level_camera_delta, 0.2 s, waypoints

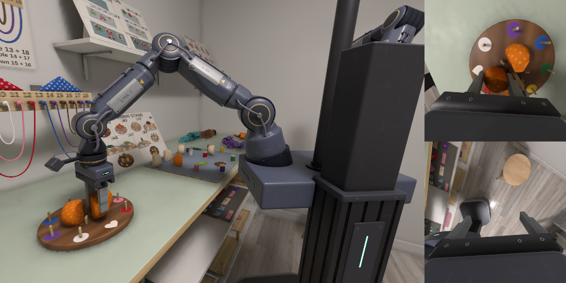R 673 5 1063, 0 100 0, 99 0 11, 110. L -314 305 488, -1 100 0, -85 -1 53, 49. Base. Camera 378, 1 23 97, 100 -3 0

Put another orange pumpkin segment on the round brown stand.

R500500500 L500513500500500499490 B500500499
